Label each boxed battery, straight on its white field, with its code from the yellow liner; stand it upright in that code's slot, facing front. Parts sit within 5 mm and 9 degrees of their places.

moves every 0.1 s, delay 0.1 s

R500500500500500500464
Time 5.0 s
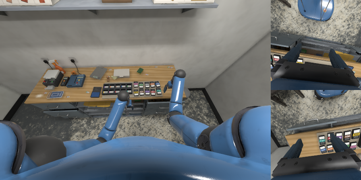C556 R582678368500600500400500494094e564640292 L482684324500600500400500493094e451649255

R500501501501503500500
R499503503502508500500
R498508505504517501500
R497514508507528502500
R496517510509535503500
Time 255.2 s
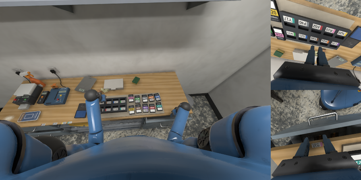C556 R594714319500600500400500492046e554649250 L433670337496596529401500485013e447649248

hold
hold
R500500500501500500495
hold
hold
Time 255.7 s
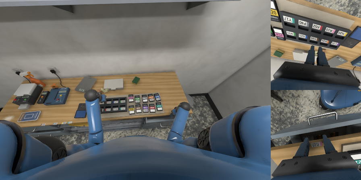C556 R594714319500600500400500492046e554649250 L433670337496595529401500485013e447649248

hold
R500500500500500500495
hold
R500500500500500501495
hold
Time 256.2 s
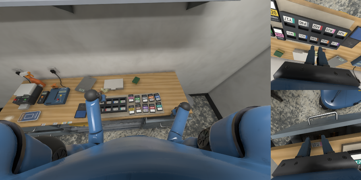C556 R594714319500600500400500492038e554649250 L433670337496595529401500485013e447649248

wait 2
R499500500
hold
R498499499
R497499499
R497499499
R498500499
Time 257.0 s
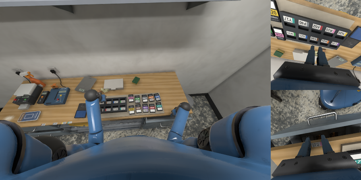C556 R593714319500600500400500492037e553649250 L433670337496595529401500485013e447649248

hold
hold
hold
R500498500
R500497500
R500495500
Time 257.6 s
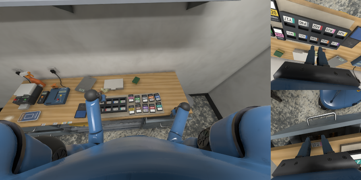C556 R593714319499600500400500492037e553649249 L433670337496595529401500485013e447649248

R500492501
R499487506
R499482512
R499481514
R498484513499499500500
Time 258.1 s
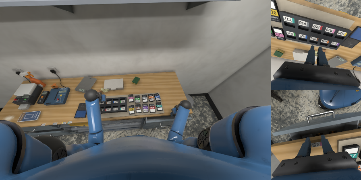C556 R593708322500600501400500492037e554649251 L433670337496595529401500485013e447649248

R493490510500494500500
R485496507500486500500
R472498508500475500500
R461498512500465500500
R455498514500460500500
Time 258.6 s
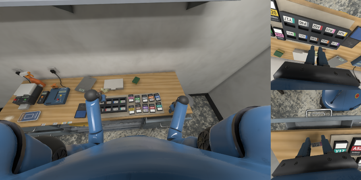C556 R585703327500600500405500470037e555649253 L433670337496595529401500485013e447649248

R453498515500458501500
R452498515500457501500
R452499515500456501500
R452498516501456501500
R452498516501457501500
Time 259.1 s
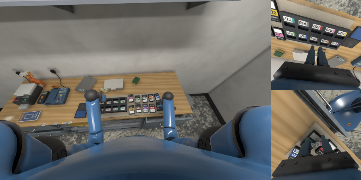C556 R559702335501600499456500410037e555649256 L433670337496595529401500485013e447649248

R452498516500457501500
R451498516500456501500
R452498516500457501500
R452498515500457500500
R452497515500457500500
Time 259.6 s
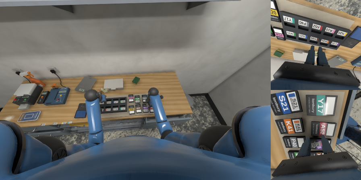C556 R535701343500600500529500404037e552648266 L433670337496595529401500485013e447649248

R452497516500457501500
R452497516500457501500
R452498515500457501500
R454498514500458501500
R458498514501462501500
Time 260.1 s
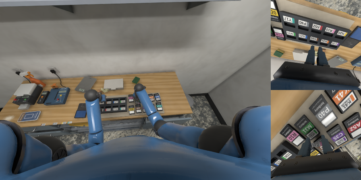C556 R506700352501600499594499465037e541644280 L433670337496595529401500485013e447649248

R469498510501472501500
R481498506500482501500
R492499502500491500500
R498499501
hold
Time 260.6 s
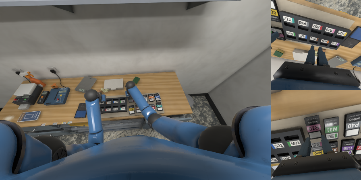C556 R491699356500600500599500510037e533639288 L434670337496595529401500485013e447649248

hold
R500503503
R499507507
R498511511
R498513514
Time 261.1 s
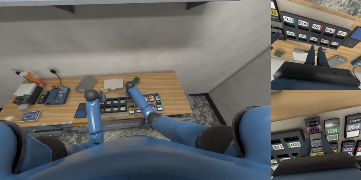C556 R491701358500600500599500511037e532638290 L433670337496595529401500485013e447649248

R499512510
R499509504
R500505500
R500502499
hold
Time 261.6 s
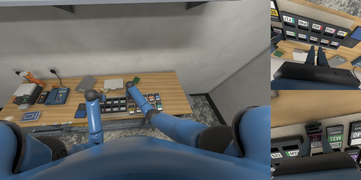C556 R490706362500600500599500511037e530635294 L433670337496596529401500485013e447649248

hold
hold
R500500500500500501510
R500500500500500501508
hold
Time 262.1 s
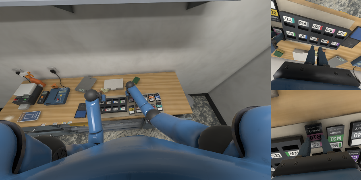C556 R490707362499600500599500511039e531636294 L433670337496596529401500485013e447649248

R500499500
hold
hold
hold
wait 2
R500498500
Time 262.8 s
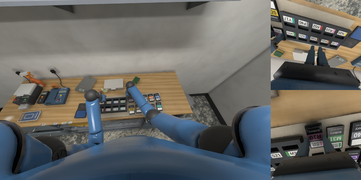C556 R490707362499600500599501511045e531636294 L433670337496595529401500485013e447649248

R500496499500500500468
R501496494
R501498489
R501499489
R501499492
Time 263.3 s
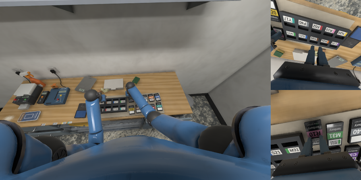C556 R490705359499600500599501511018e532637291 L433670337496596529401500485013e447649248

R501500495
hold
hold
hold
R500501500
